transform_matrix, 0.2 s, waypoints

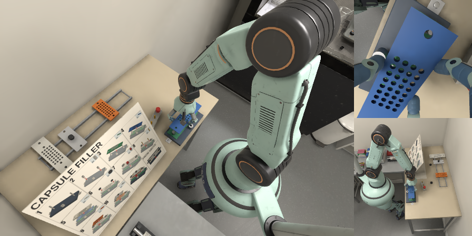R 154 -282 88, 0 0 -100, 69 -73 0, 65, tips 0 -47 147, 32 19 146, -32 19 146. Base. Camera 335 93 812, -19 -45 -87, -98 17 13
matrix: 0.727 0.687 0.000 0.154 0.687 -0.727 0.001 -0.282 0.001 -0.001 -1.000 0.088; gripper: 0.065; thumb: 0.000 -0.047 0.147; index: 0.032 0.019 0.146; middle: -0.032 0.019 0.146
base: 0.000 0.000 0.000

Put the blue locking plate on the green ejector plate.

matrix: 0.726 0.687 0.000 0.157 0.687 -0.726 0.001 -0.282 0.000 -0.001 -1.000 0.085; gripper: 0.050; thumb: 0.000 -0.031 0.145; index: 0.029 0.009 0.145; middle: -0.028 0.009 0.144
